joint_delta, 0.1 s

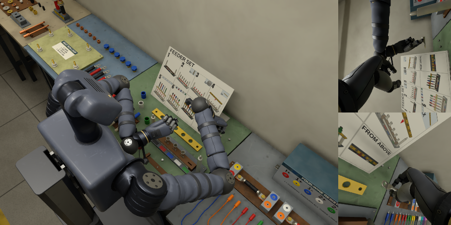R joints 55 21 -61 95 26 -113 55, 537 -137 921, -29 -31 -91, 95 -22 -22, 2, tips 15 36 124, 16 61 125, 7 45 63, -10 42 56, -22 42 51. L joints 62 15 -115 132 -43 -115 36, 410 15 1018, 88 37 -29, -47 75 -47, 14, tips 15 -27 124, 15 -67 126, 6 -44 74, -10 -40 66, -21 -39 60. Torso joints 729. Base. Camera -94 -491 2027, 42 43 -80, 72 -70 0

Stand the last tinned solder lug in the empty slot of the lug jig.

R617500417461724468671498t501509497i501490497m500500500r500500501l500500500 L434476462457334497406501t500500500i500501500m500500500r500500500l499500499 B500500500
